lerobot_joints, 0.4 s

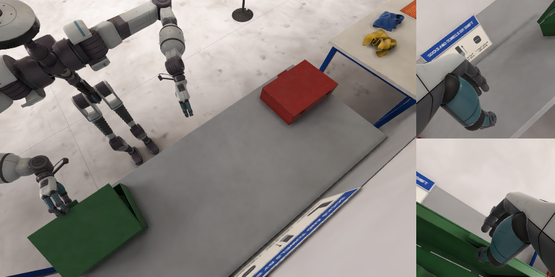R joints 113 75 -123 135 -32 -66 113, 663 -289 1085, 80 1 -59, 59 1 80, 35, tips 21 30 154, 30 86 154, 6 86 155. L joints 126 108 -118 133 58 -31 24, 519 443 1025, 30 -7 -95, -92 25 -31, 48, tips 21 -24 154, 30 -92 155, 6 -93 155. Torso joints 499. Base. Camera 1151 234 1988, -38 19 -90, 58 81 -7
{"right_j1.pos": 113.5, "right_j2.pos": 74.6, "right_j3.pos": -122.6, "right_j4.pos": 135.1, "right_j5.pos": -32.1, "right_j6.pos": -65.9, "right_j7.pos": 113.5, "right_grip.pos": 30, "right_thumb_x.pos": 21.3, "right_thumb_y.pos": 29.9, "right_thumb_z.pos": 153.7, "right_index_x.pos": 29.6, "right_index_y.pos": 85.8, "right_index_z.pos": 154.4, "right_middle_x.pos": 5.9, "right_middle_y.pos": 85.7, "right_middle_z.pos": 154.8, "left_j1.pos": 126.1, "left_j2.pos": 107.6, "left_j3.pos": -118.3, "left_j4.pos": 132.8, "left_j5.pos": 57.6, "left_j6.pos": -30.8, "left_j7.pos": 23.8, "left_grip.pos": 41, "left_thumb_x.pos": 21.4, "left_thumb_y.pos": -23.7, "left_thumb_z.pos": 153.7, "left_index_x.pos": 29.7, "left_index_y.pos": -92.3, "left_index_z.pos": 154.8, "left_middle_x.pos": 6.3, "left_middle_y.pos": -92.7, "left_middle_z.pos": 154.7, "t1.pos": 498.6, "forward.pos": 0.0, "left.pos": 0.0, "turn_left.pos": 0.0}

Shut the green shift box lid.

{"right_j1.pos": 106.2, "right_j2.pos": 74.3, "right_j3.pos": -121.4, "right_j4.pos": 134.2, "right_j5.pos": -41.7, "right_j6.pos": -69.6, "right_j7.pos": 117.3, "right_grip.pos": 27, "right_thumb_x.pos": 21.3, "right_thumb_y.pos": 32.3, "right_thumb_z.pos": 153.4, "right_index_x.pos": 29.6, "right_index_y.pos": 86.0, "right_index_z.pos": 154.8, "right_middle_x.pos": 5.9, "right_middle_y.pos": 86.2, "right_middle_z.pos": 154.9, "left_j1.pos": 126.1, "left_j2.pos": 107.5, "left_j3.pos": -118.4, "left_j4.pos": 132.7, "left_j5.pos": 57.5, "left_j6.pos": -30.7, "left_j7.pos": 23.9, "left_grip.pos": 41, "left_thumb_x.pos": 21.4, "left_thumb_y.pos": -23.2, "left_thumb_z.pos": 153.6, "left_index_x.pos": 29.8, "left_index_y.pos": -93.0, "left_index_z.pos": 154.9, "left_middle_x.pos": 6.3, "left_middle_y.pos": -92.8, "left_middle_z.pos": 154.7, "t1.pos": 499.0, "forward.pos": 0.0, "left.pos": 0.2, "turn_left.pos": 0.0}
